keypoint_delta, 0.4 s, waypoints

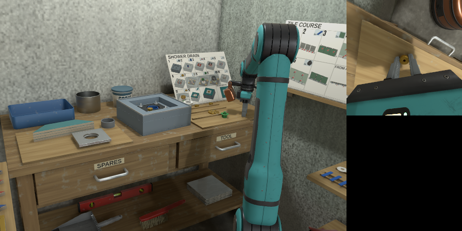R 377 494 1449, 0 100 0, -34 0 -94, 24. Camera 517, 1 34 94, 100 -3 0

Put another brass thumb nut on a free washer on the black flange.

R500486500495500489503499510
